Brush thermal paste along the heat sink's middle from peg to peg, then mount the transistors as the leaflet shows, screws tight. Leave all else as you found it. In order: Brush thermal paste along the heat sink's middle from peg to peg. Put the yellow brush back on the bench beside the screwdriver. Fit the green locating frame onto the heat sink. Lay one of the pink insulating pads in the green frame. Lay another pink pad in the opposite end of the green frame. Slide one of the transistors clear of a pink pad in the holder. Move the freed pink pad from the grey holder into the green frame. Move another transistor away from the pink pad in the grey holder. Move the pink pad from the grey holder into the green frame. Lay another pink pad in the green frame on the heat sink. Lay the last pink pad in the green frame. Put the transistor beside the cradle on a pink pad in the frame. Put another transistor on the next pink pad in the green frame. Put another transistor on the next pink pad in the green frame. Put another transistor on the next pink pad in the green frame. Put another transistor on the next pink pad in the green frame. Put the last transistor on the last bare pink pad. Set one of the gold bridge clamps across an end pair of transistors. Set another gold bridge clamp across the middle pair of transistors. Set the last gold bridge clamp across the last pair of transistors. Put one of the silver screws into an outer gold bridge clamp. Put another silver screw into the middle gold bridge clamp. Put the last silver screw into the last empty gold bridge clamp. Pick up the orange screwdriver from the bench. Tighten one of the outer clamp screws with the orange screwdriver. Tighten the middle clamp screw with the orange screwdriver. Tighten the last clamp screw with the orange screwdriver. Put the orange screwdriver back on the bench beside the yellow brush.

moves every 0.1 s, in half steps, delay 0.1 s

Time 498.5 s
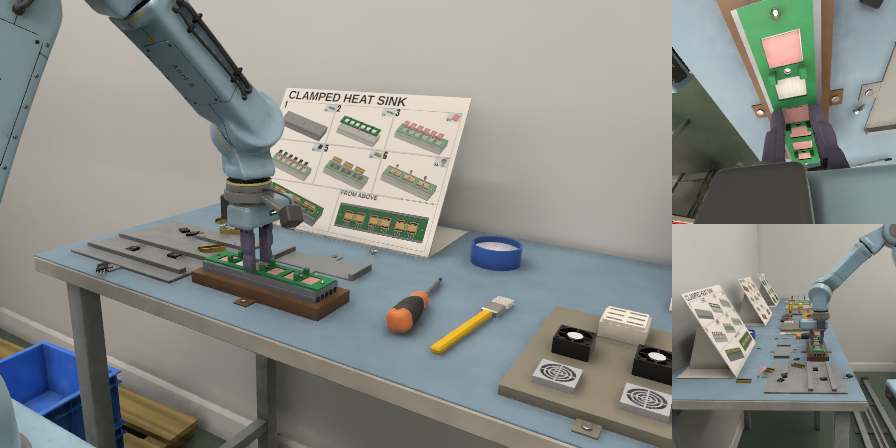C516 R468571447500600500556500583025e426468399

R500500500500500500510
R500500500500500500503
hold
hold
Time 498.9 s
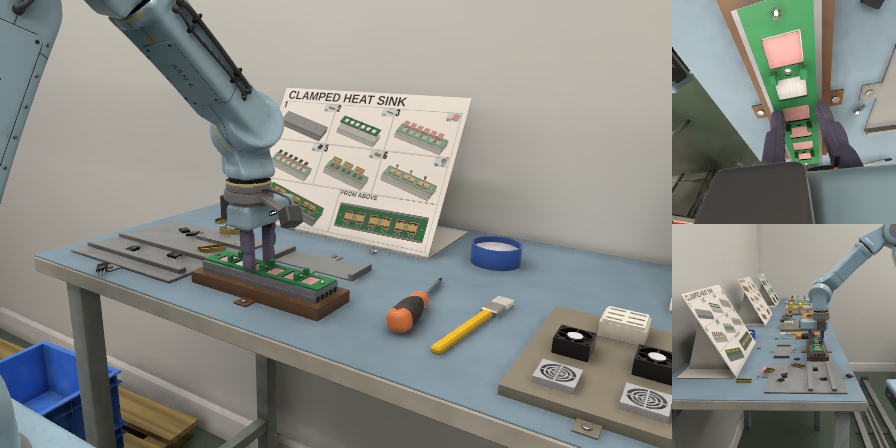C516 R468571447500600500556500583029e426468399

hold
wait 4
R500488500
R500474500
R498466506500502500500
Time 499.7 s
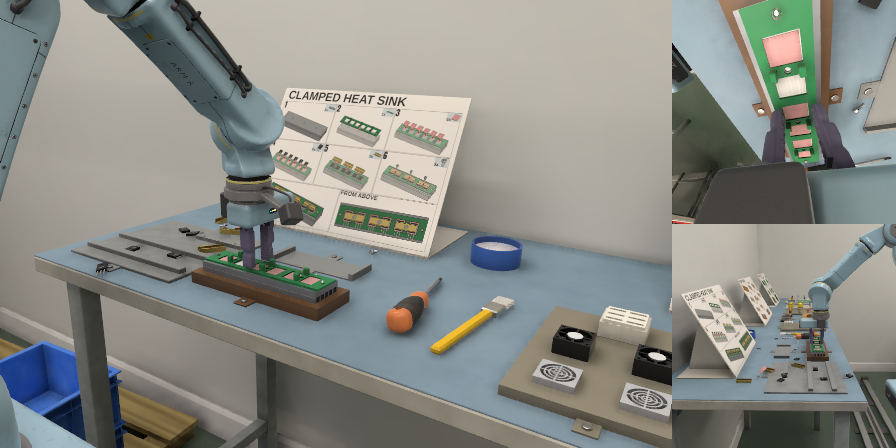C516 R468568447500600500556500583029e425467399

R496468516500506500500
R489482538500514500500
R485496562500524500500
R479506586500534500500e527516542
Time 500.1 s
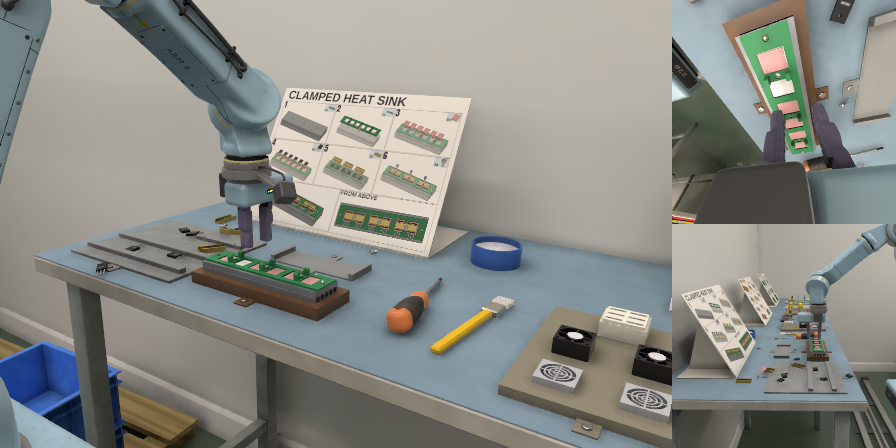C516 R467564455500600500565500576029e424468401

R474508604500542500500e529522556
R472510612502544500500
R472510614502546500500
R470510614500546500500
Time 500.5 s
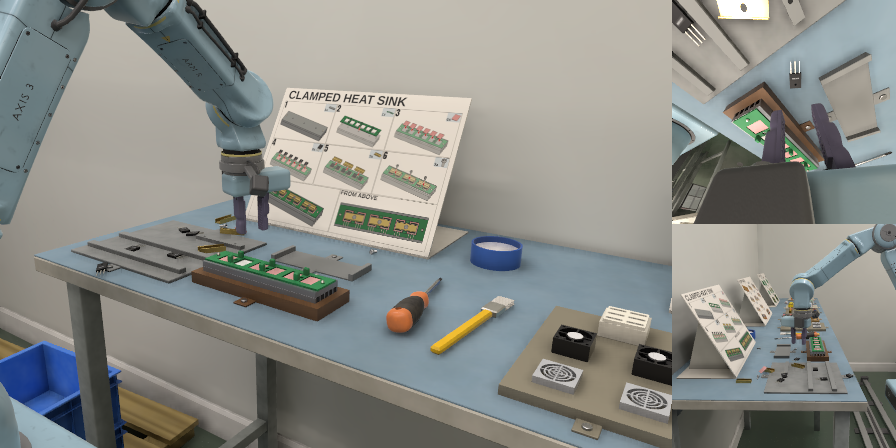C516 R461566478500600500586500551029e430473415

R470510614500546500500
R470508614502546500500
R472508612502544500500
R474510604502540500500
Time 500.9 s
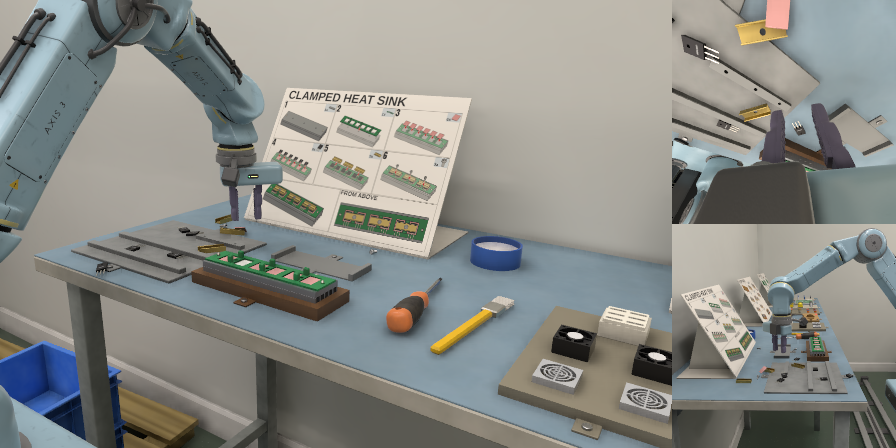C516 R455568503500600500598500519029e430483433

R476508594500538500500
R483506568500528500500
R489508542502516500500
R496508520502508500500
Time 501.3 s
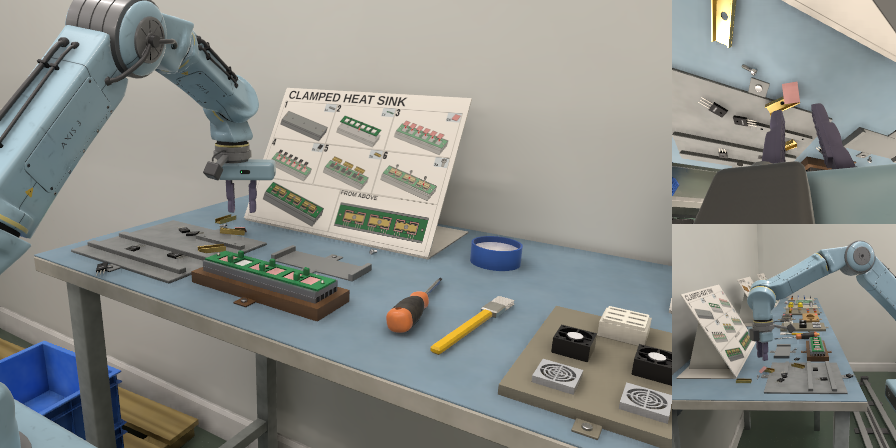C516 R452570519500600500600500497029e428491446

R500510506
R500508502
R500506500
hold
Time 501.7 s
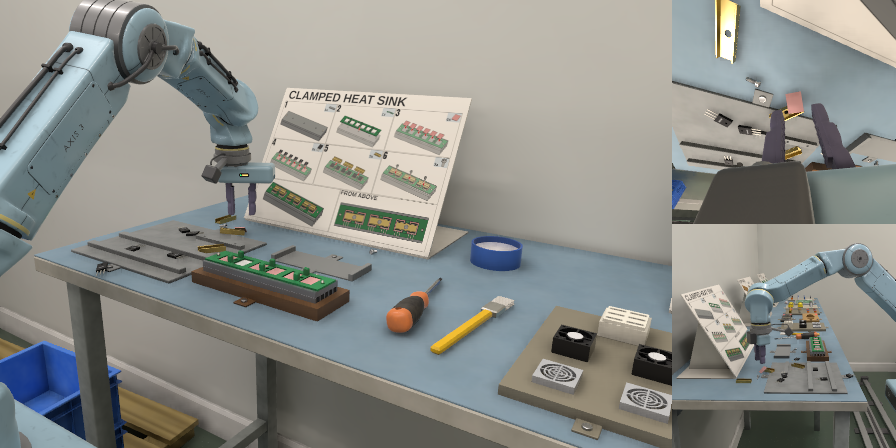C516 R451572520500600500600500496029e428492447

hold
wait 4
R500508500
R500516500
R500526500
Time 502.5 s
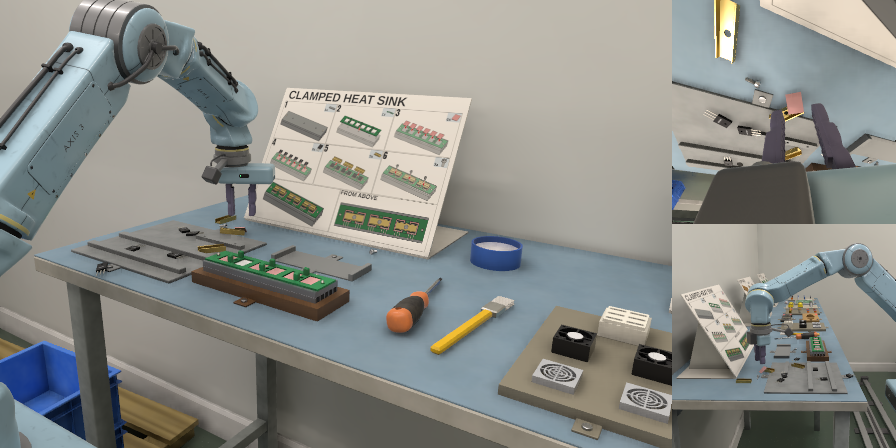C516 R451573520500600500600500496029e429492447

R502532498
R502530498
R500520500
R500512500
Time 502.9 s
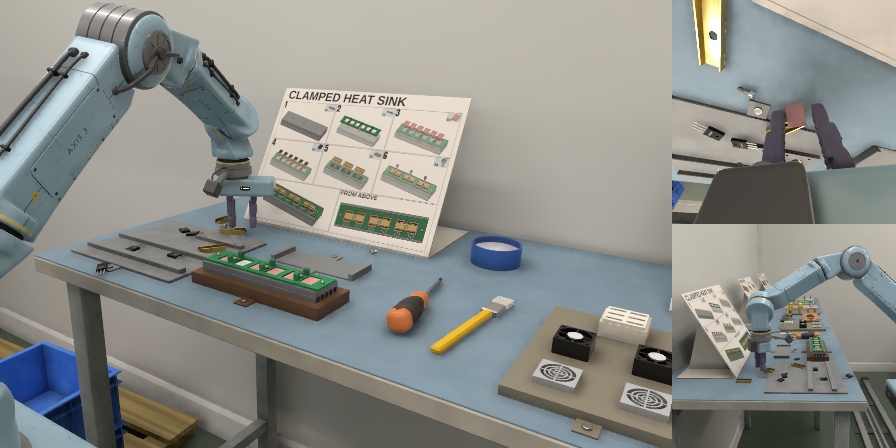C516 R452579519500600500600500496029e430494448

R500508500
hold
hold
R500500500500500498489
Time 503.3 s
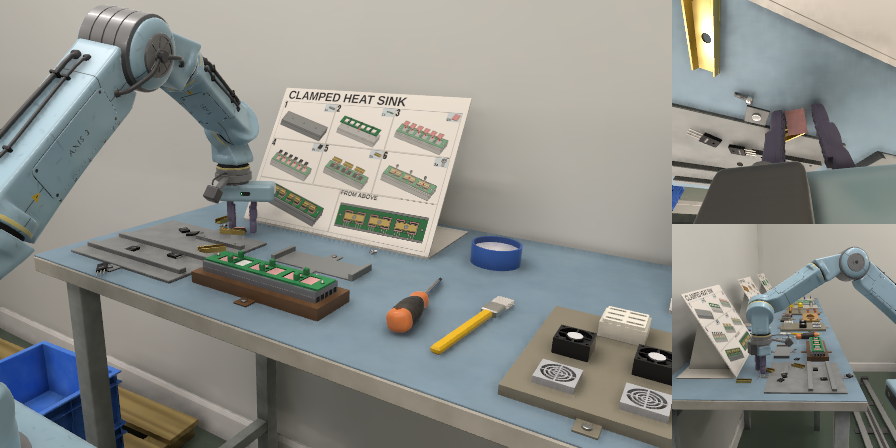C516 R452580520500600500600500496029e430494449

hold
hold
hold
hold
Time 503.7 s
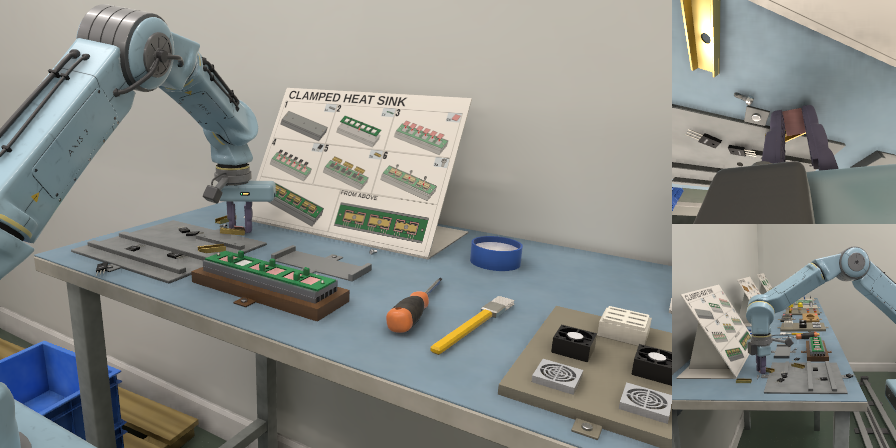C516 R452580520501600500600499496020e430494449

hold
R500500504500500502497
R500500510
R500500516
R500500520
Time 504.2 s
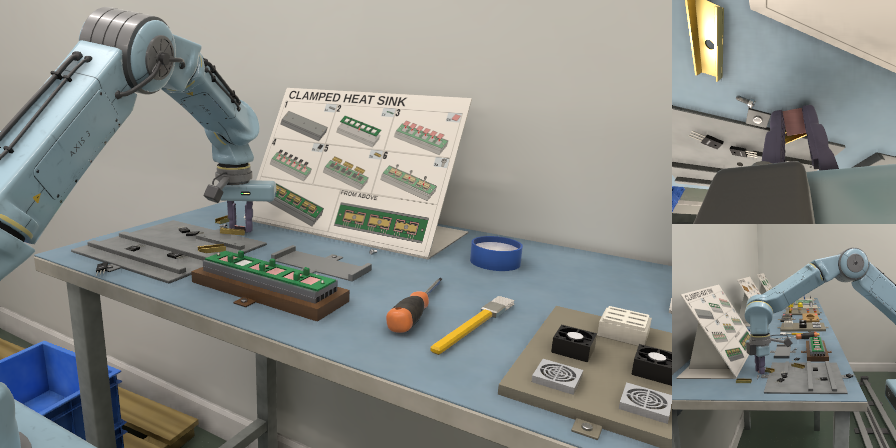C516 R452580522500600500600500496020e430496450

R500500518
R500500512500500500508
hold
hold
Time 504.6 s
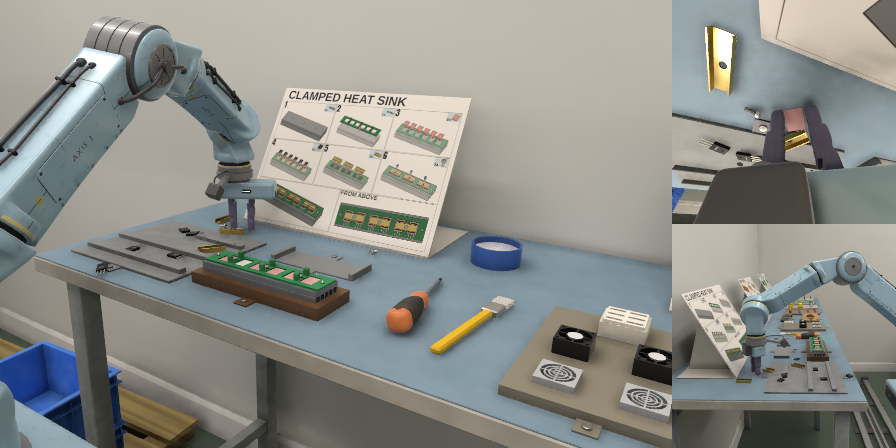C516 R452580524500600500600500496028e430498452

R500500500
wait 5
R500500496
R498500492
R498498490500502500500
R498498490
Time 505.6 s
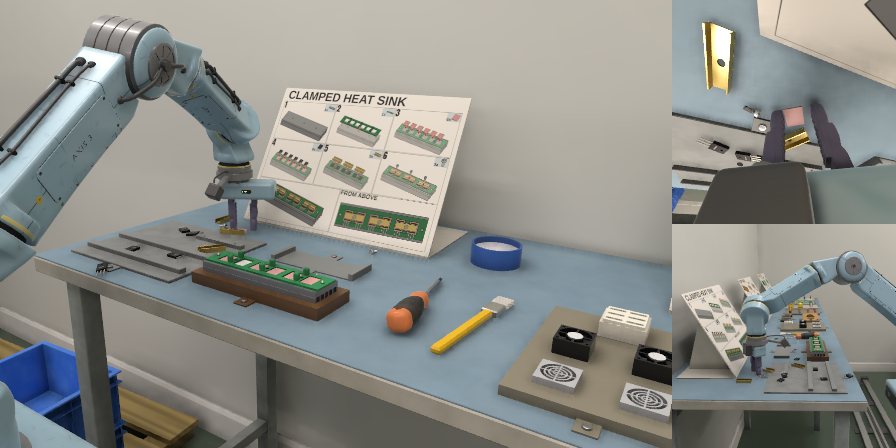C516 R451580523500600500600500496028e430496451

R498502492
R500504498
R500506500
R500506500498500500490
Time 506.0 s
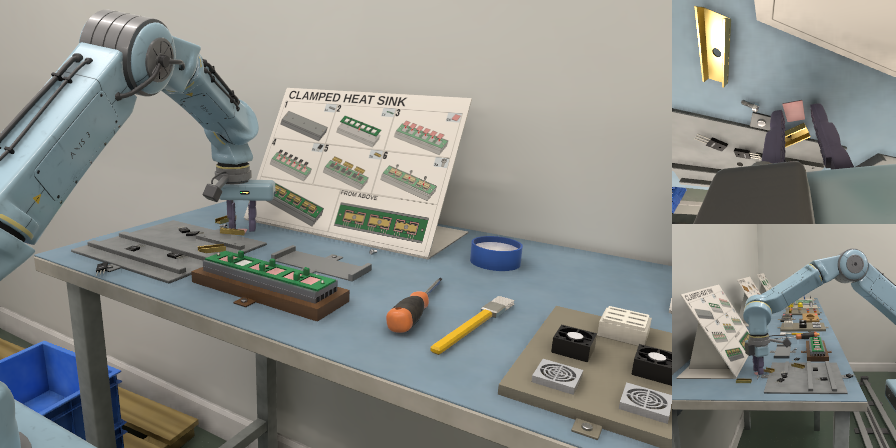C516 R451580522500600500600500495028e430496450

hold
R500502500500500500500
hold
R500502500500500500496
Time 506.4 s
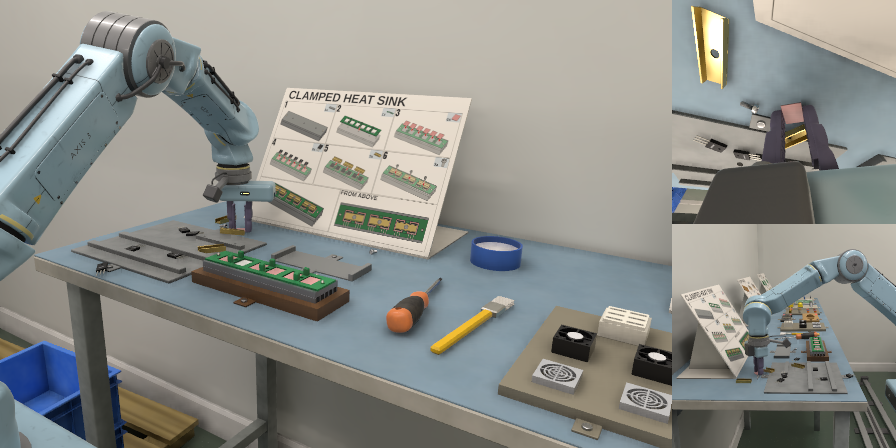C516 R451581522500600500600500495020e430496450

hold
hold
hold
R500490500
R500474500
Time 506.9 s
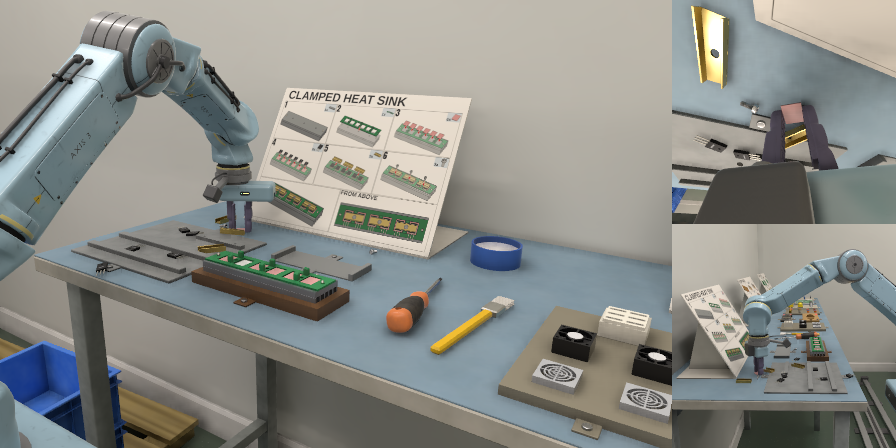C516 R451580522500600499600500495019e429496450

R500456494
R502448484500504500500
R507458462500510500500
R511476438500514502500
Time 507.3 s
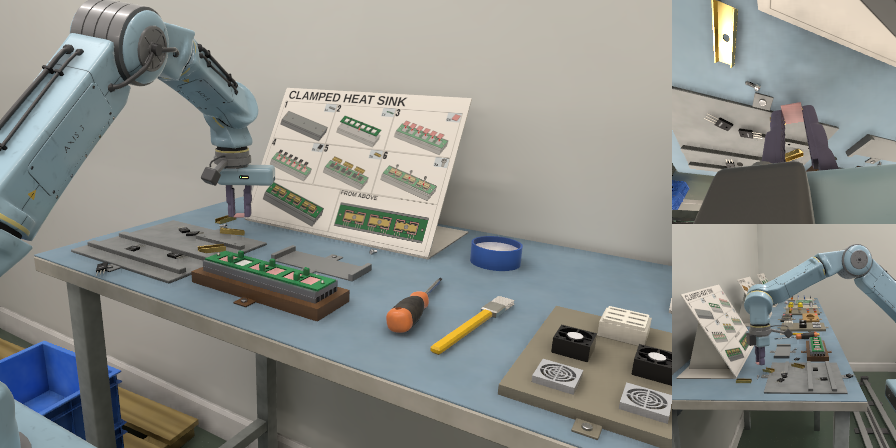C516 R452571518500600500600500492019e428490445

R517486412500520502500
R522486392500526500500
R522486382500528500500
R522486380500528500500
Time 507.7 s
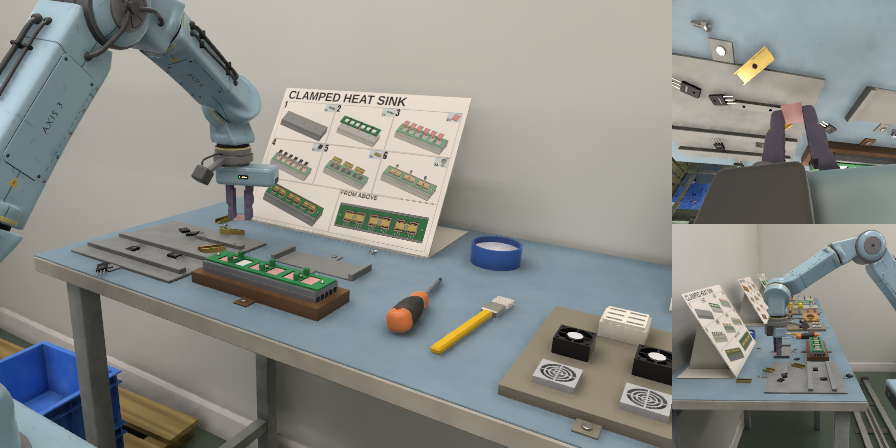C516 R456567496499600500597501474019e426478429

R522486382498528500500
R522486382498528500500
R522488384500528500500
R520488392500524500500
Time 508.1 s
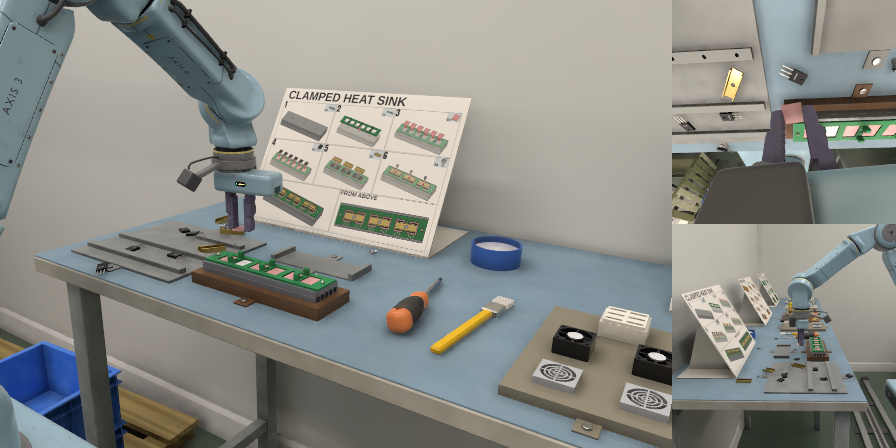C516 R460565470500600501589500454019e420469413

R515494412498520500500
R511502438498514500500
R507512466500508500500
R504518486
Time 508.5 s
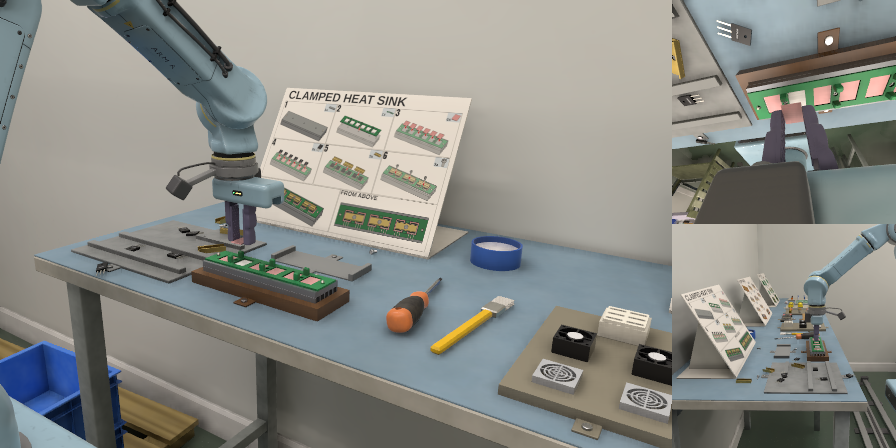C516 R462565455500600500583500444019e417466406

R502518496
R500514500
hold
hold
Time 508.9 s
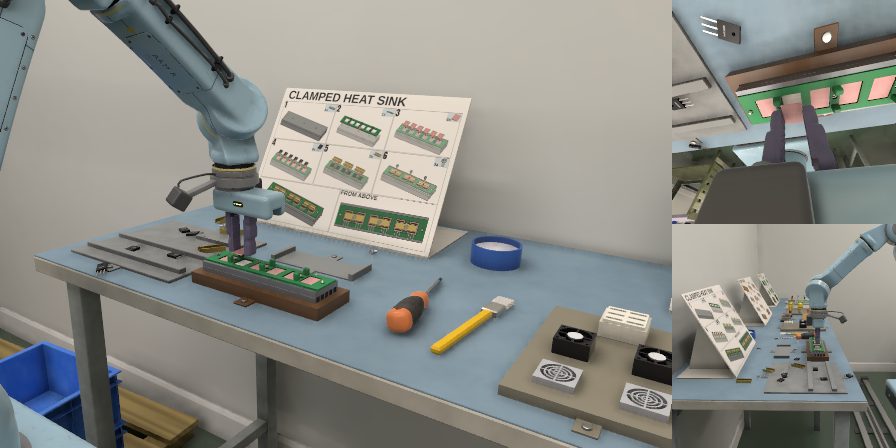C516 R462568455500600500583500444019e418467406

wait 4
R500502500
R500504500498500500500
R500504500
R502506500
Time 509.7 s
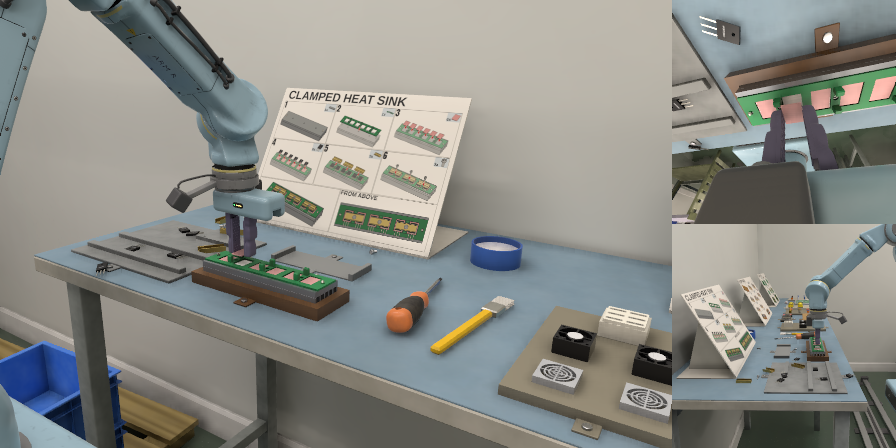C516 R462568455500600500583500444019e419467407

R502508498
R500508500
R500508500500502500500
R500508500
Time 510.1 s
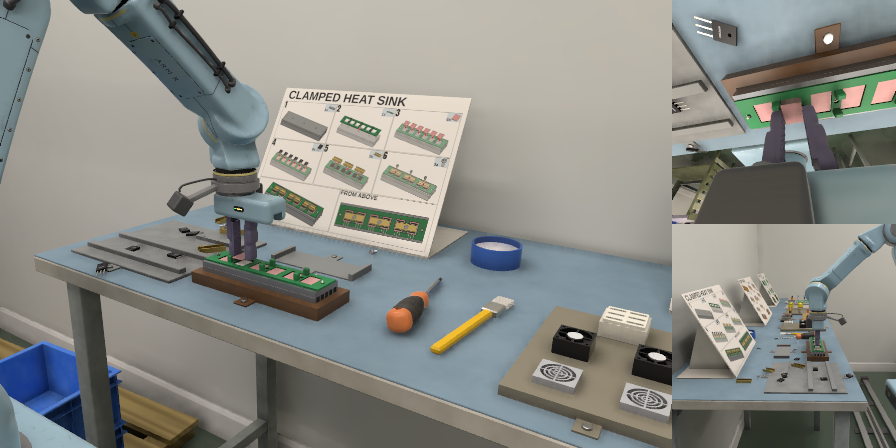C516 R462570455500600499583500444019e420467408

R500506500
R500504500
hold
hold
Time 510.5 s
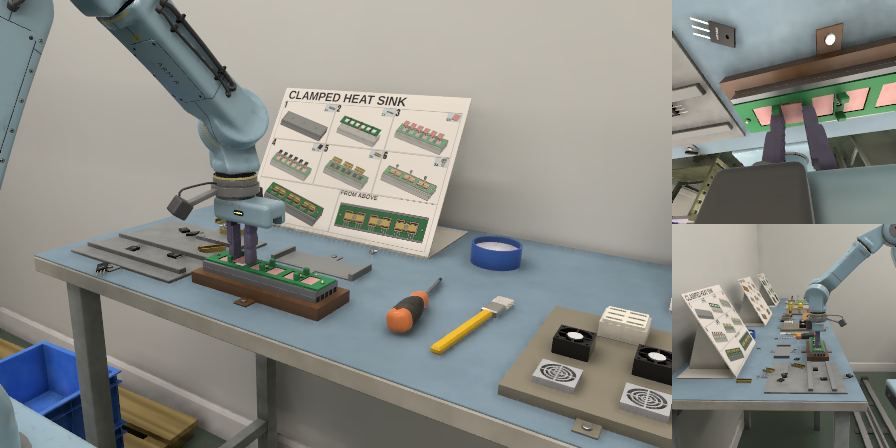C516 R462571455500600499582500443019e420468408

hold
R500500500500500500510
R500500500500500500503
hold
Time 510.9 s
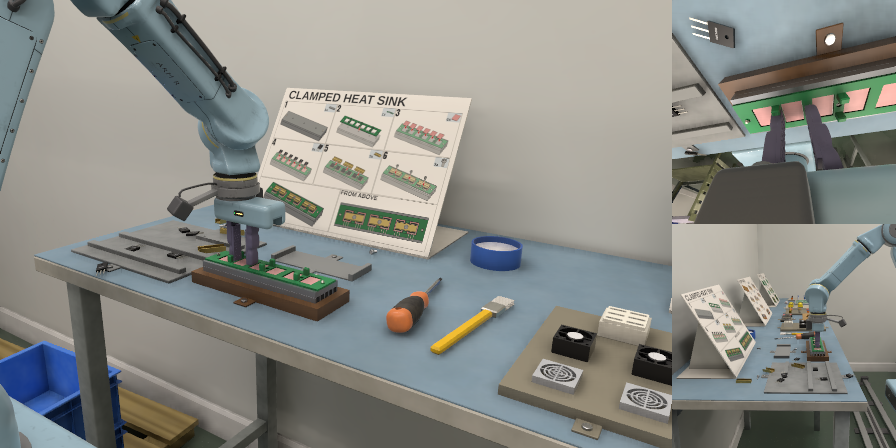C516 R462571455500600499582500443027e420468408

hold
hold
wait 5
R500488500
R498474500
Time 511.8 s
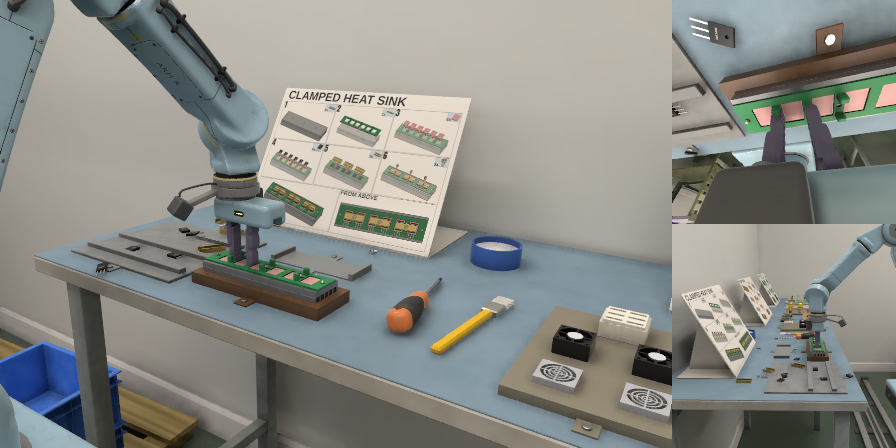C516 R462570455500600499582500443023e420468408

R498458500500502500500
R500452504500508500500
R502464510500522500500
R504482516500540502500
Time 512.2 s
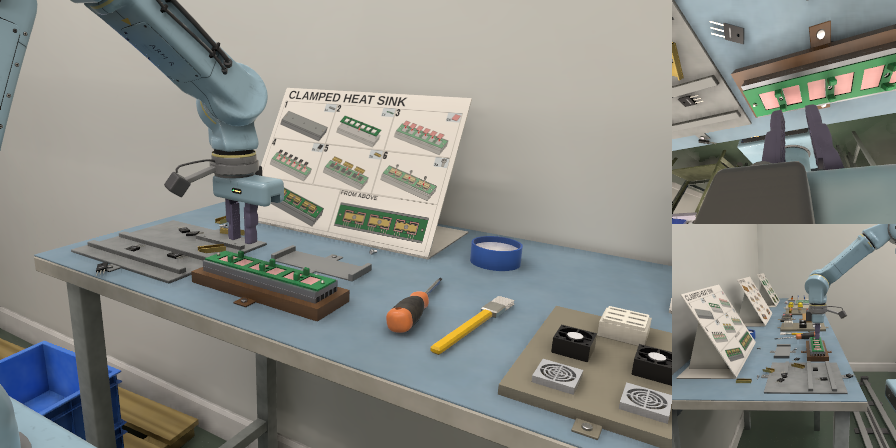C516 R462561456500600499578500437023e416466405

R506494522500560502500
R506498528500576500500
R505500532500584500500
R505500534500586500500
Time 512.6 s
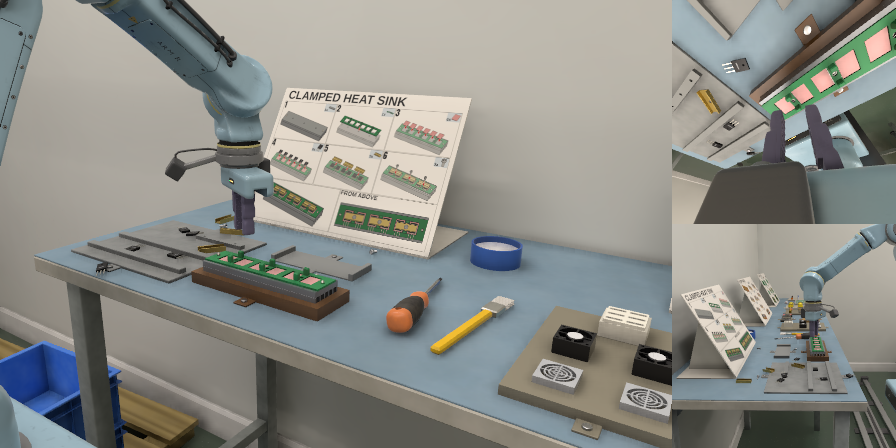C516 R464560462499600499535500406023e417467409

R507500534500588500500
R507500534500588500500
R505500532500586500500
R505500534500588500500
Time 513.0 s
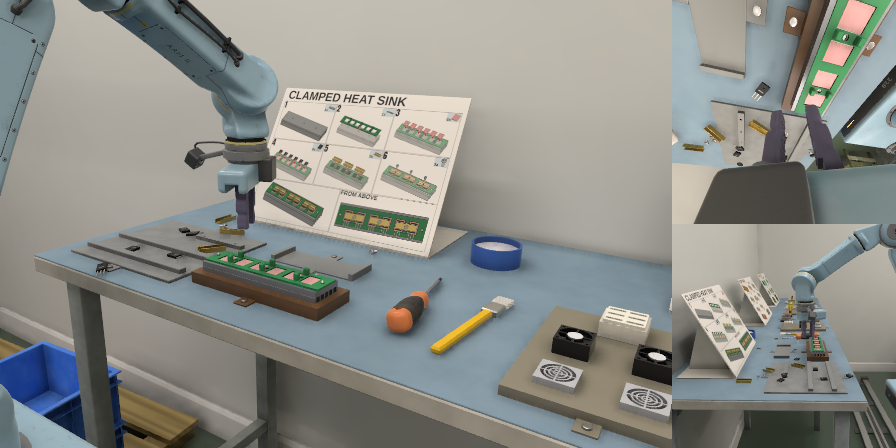C516 R465560469500600499469499405023e417469416

R505502532500586500500
R505506530502582500500
R506516526502568500500
R504530520500552500500
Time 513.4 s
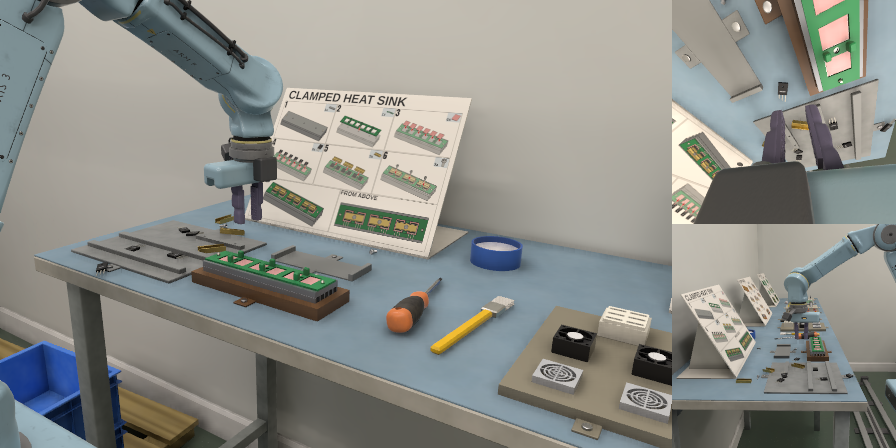C516 R467562476499600500421499439023e417472423

R504544512500532500500
R502548506500516500500
R500538502
R500524500
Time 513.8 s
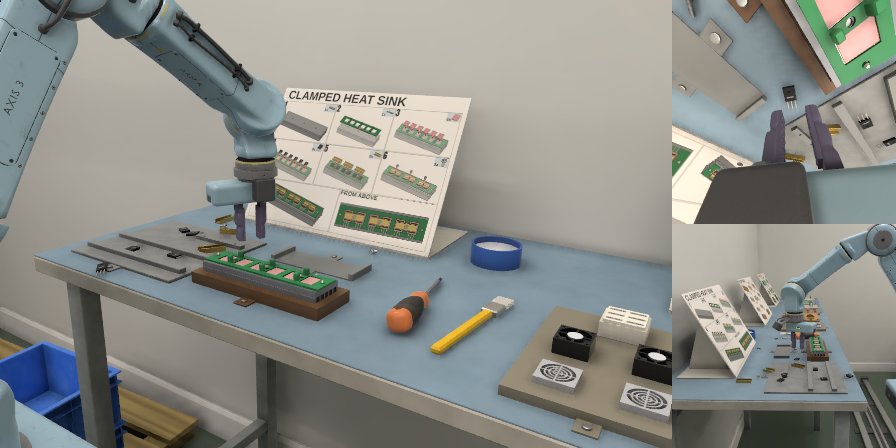C516 R467571477499600499412499453023e418476429

hold
R500504500
hold
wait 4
R500506500
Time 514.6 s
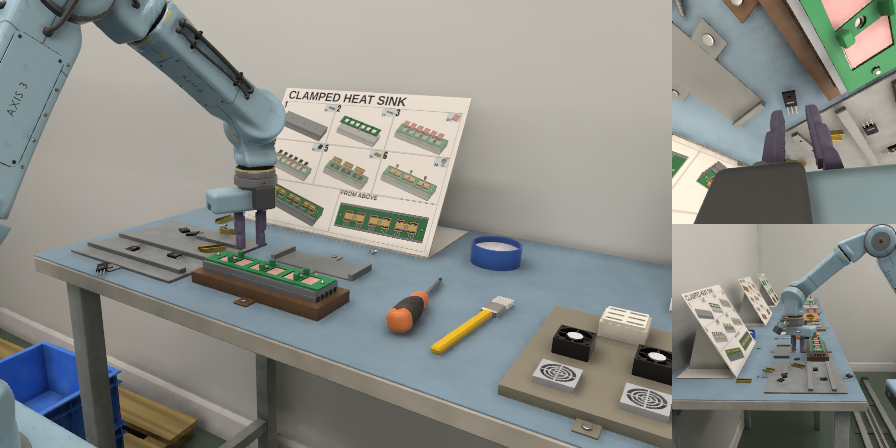C516 R467573477499600499412499452023e419476429

R500514502
R502522502
R502524502500502498500
R500524502
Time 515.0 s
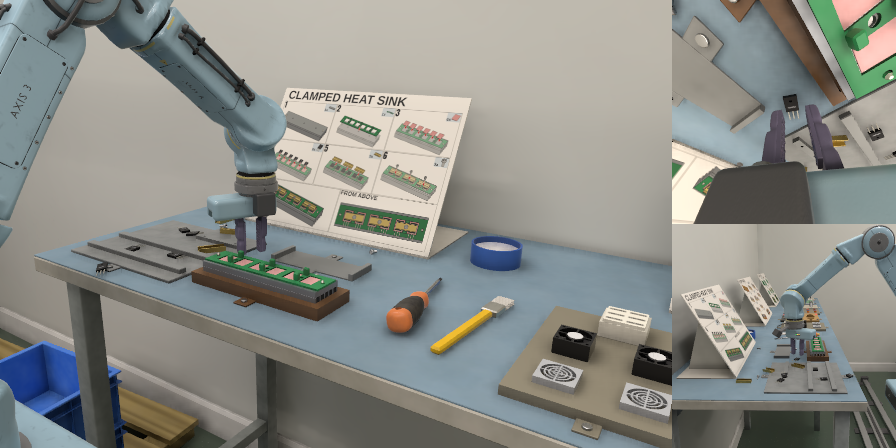C516 R467577477500600499412499453023e420477431

R500518502
R500512500
R500506500
R500504500
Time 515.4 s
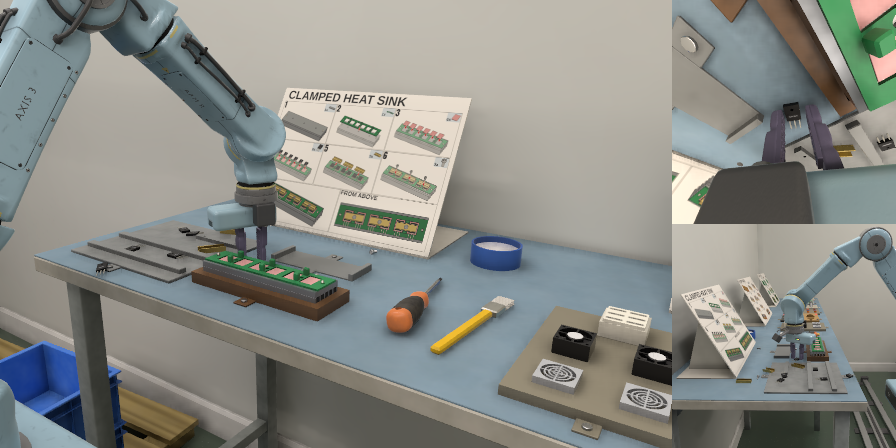C516 R467580478500600499412500453023e420478433

hold
R500500500500500500490
hold
hold
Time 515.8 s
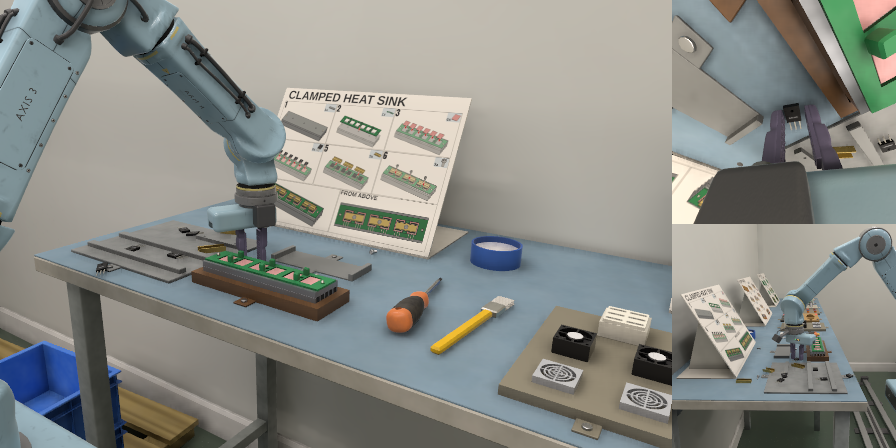C516 R467580478500600499412500453016e420478433

hold
R500500500500500500495
hold
hold
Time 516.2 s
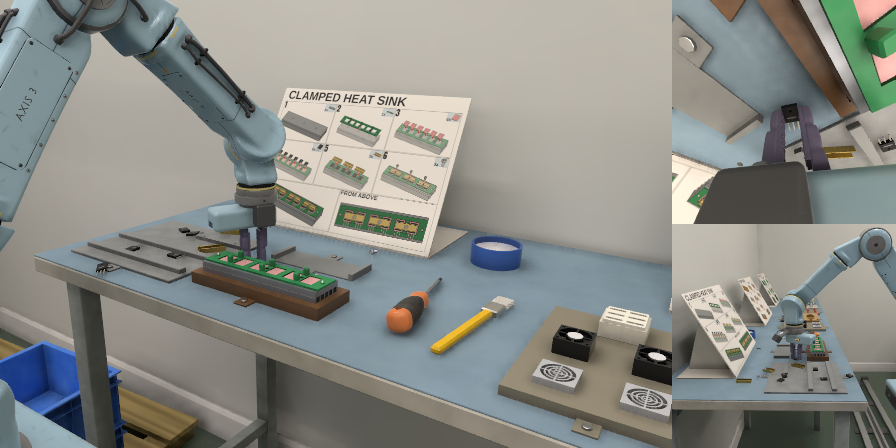C516 R467580478500600499412500453015e420478433

R500488500
R500472500
R498456498500496500500
R498450496500490500500
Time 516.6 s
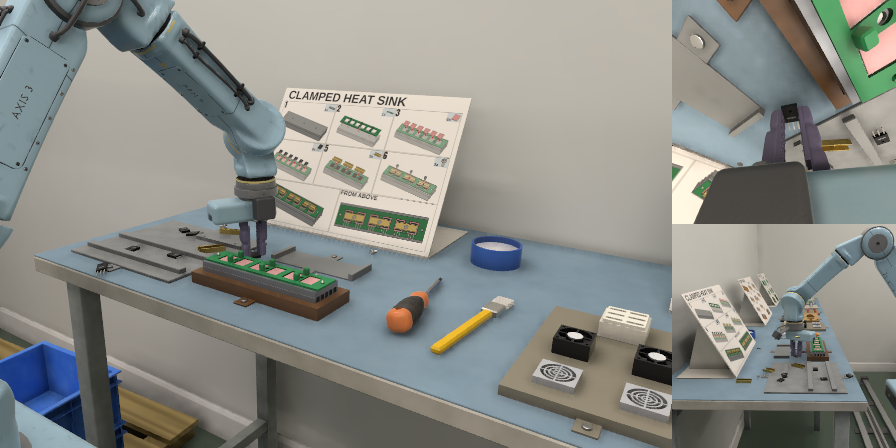C516 R467575478500600499412500452015e419476430

R496462490500474500500
R492478486500456500500
R488486480500436500500
R486490474500420500500
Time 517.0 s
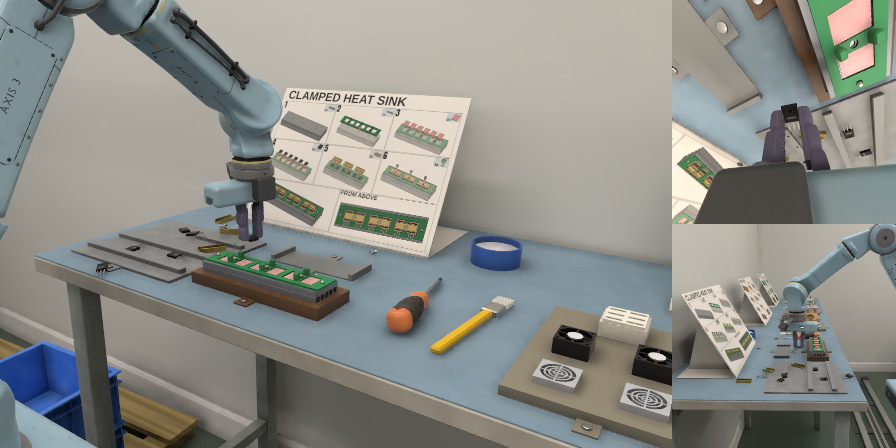C516 R465568475500600500432500427015e418473424

R486490472498414500500
R484490472498410500500
R484490472500410500500
R485490470500410500500
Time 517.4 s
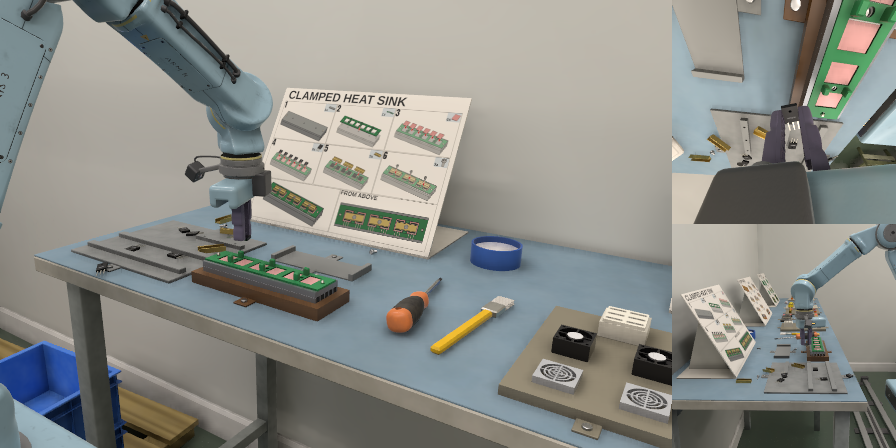C516 R462566468500600500493500400015e418470416

R485488470498410500500
R484488472498412500500
R484490474500414500500
R484492476500420500500
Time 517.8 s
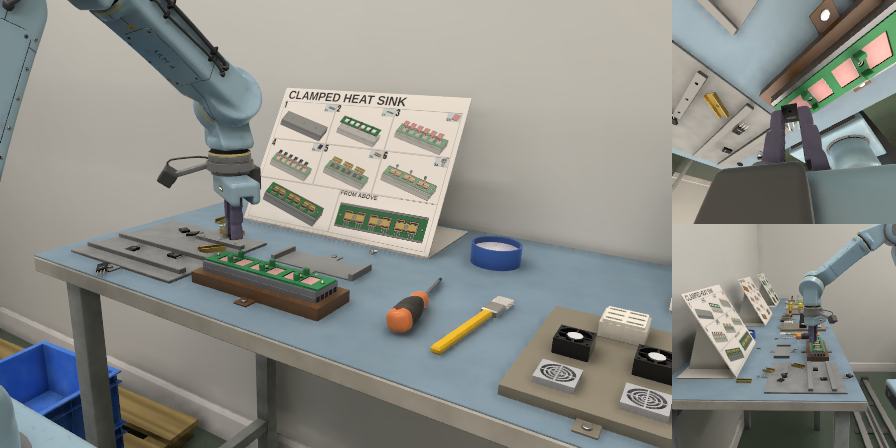C516 R458564462500600500557500418015e416467409

R488498480500438500500
R492504486500456500500
R498514492500474500500
R498520496
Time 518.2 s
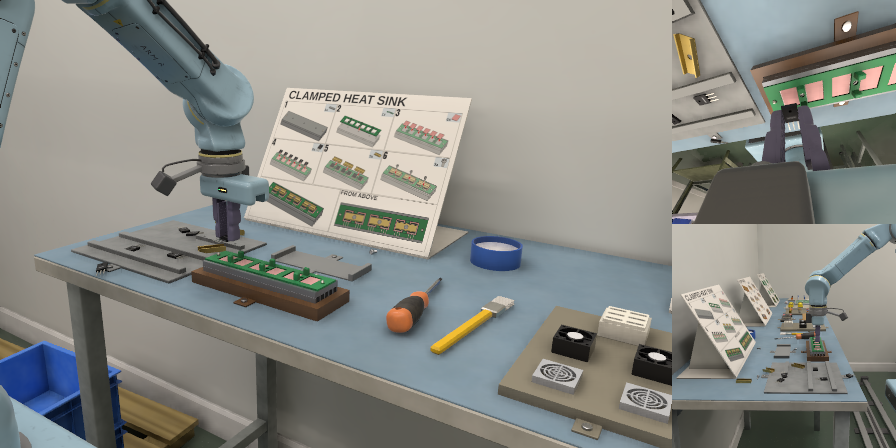C516 R457564459500600500582500443015e415466406

R500518500500498500500
R500512500
hold
R500502500
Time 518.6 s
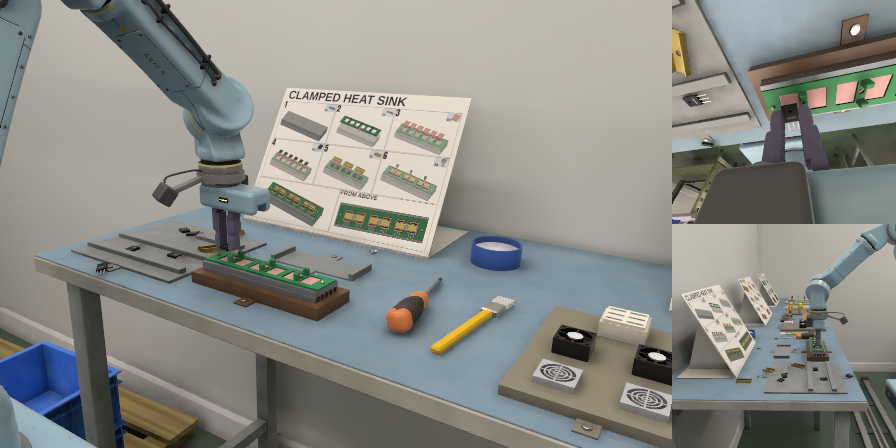C516 R457567459500600500583500444015e416467407

hold
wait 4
R500502500498500498500
R500504500
R500506500
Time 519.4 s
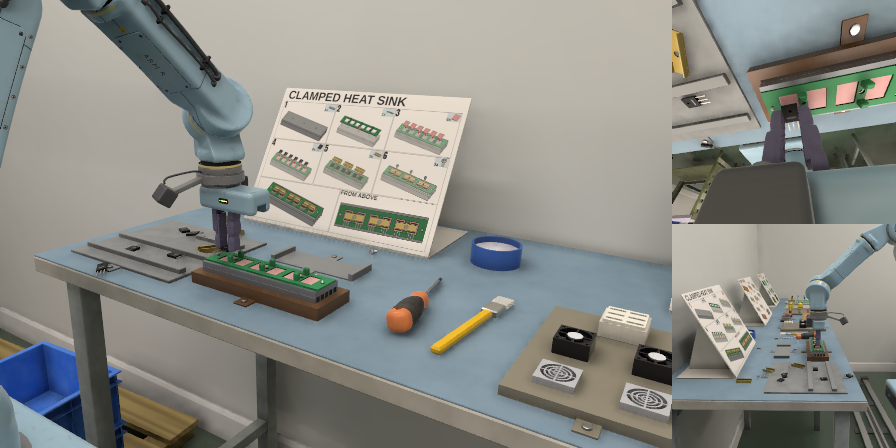C516 R456568459501600499583499444015e417467408

R500508500498500498500
R500508500
R500508500
R500508500e510502498
